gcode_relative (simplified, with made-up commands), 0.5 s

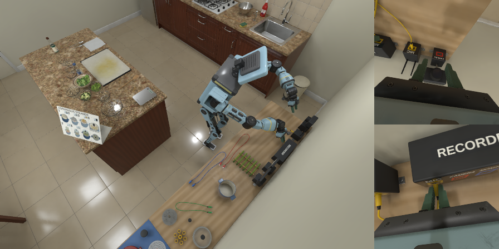R 709 -79 47, 56 -14 -82, -24 -97 0, 11. L 671 213 177, 55 -13 -83, 24 97 0, 44. Base. Camera 382 -1219 1643, -29 43 -85, 84 54 -2

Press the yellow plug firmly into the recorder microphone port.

T1 G91 G1 X-5.8 Y2.1 Z-1.7 A0.2 B1.6 C-0.3 S0.0
M100 (base) 0.4 0.0 0.0
